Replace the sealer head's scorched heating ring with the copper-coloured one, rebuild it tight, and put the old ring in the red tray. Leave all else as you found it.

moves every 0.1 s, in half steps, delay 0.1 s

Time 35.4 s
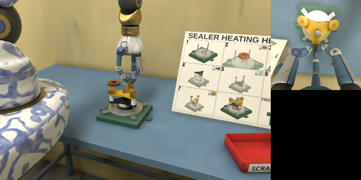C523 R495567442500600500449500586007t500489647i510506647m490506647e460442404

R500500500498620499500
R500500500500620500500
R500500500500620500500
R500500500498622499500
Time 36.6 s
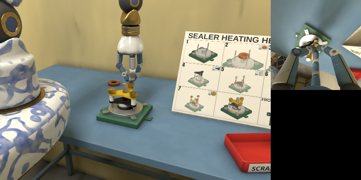C523 R495567442499600500583501445006t500489647i509505647m491506647e445445420

R500500500499622497500
R500500500499620497500
R500500500498620499500
R500502500500612500500
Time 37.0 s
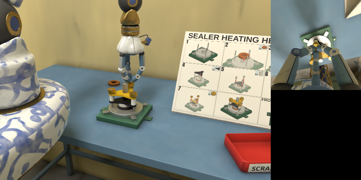C523 R495567442500600500509500400006t500489647i509505647m491506647e439448426

R500510500500572500500
R498516499500518500500
R500514500500454500500
R500510500500404500500e520490485
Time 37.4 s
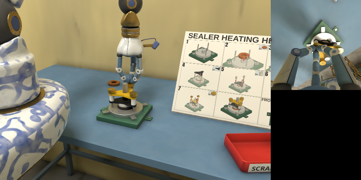C523 R495568442500600500490500400005t500490647i509506647m490505647e439450428

R500510500500380500500t500499500i501500500
R498510499500376500500
R500510500500376500500
R500510500499374502500
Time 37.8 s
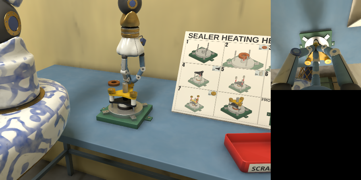C523 R495568442500600500570500429005t500489646i509505646m490505646e444446422

R500510500499374502500
R500510500502374501500
R500510500502376501500
R500510500501376503500
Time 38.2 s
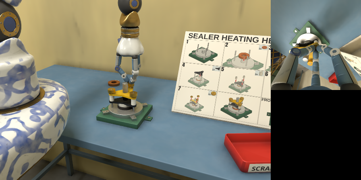C523 R495568442500600500599500511005t500489646i509505646m490505646e450444416

R500510500499376502500i502500501
R500510500500376500500
R499510502502376501500m500501501
R499510502501374503500
